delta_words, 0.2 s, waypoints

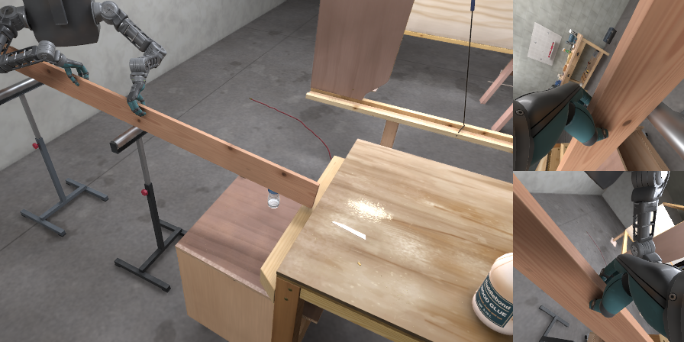R -878 931 1837, 22 97 -11, 47 0 88, 13, tips 16 30 124, 24 57 125, 4 58 125, -12 58 121. L -529 985 1637, 39 90 -21, 49 0 87, 13, tips 17 -29 124, 22 -57 125, 4 -58 125, -13 -57 122. Base. Camera 2079, 1 63 78, 100 -2 0

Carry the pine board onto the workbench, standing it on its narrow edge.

R left 1 up 4 tipnear 1 tipright 2 close 13t503534485i496479490m500495498r501494498 L right 1 up 23 near 2 tipnear 2 ccw 1 tipright 2 close 13t502466485i498518492m501508496r501507498 B500500500
